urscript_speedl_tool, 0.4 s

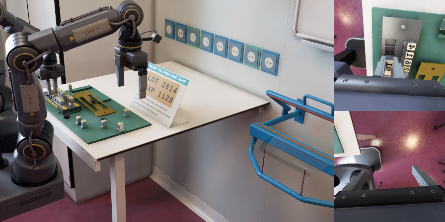R -101 481 1240, 0 100 0, 60 0 -80, 110. L -516 754 1886, 0 100 0, 80 0 60, 17. Base. Camera 818, 1 41 91, 100 -1 0

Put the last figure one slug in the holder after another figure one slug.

speedl(in_tool([0.000, 0.000, 0.000, 0.00, 0.00, 0.00]), a=5) # right
rq_move(0) # right
speedl(in_tool([0.000, -0.001, 0.017, 0.00, 0.00, 0.00]), a=5) # left
rq_move(231) # left
set_base([0.000, 0.000, 0.000])
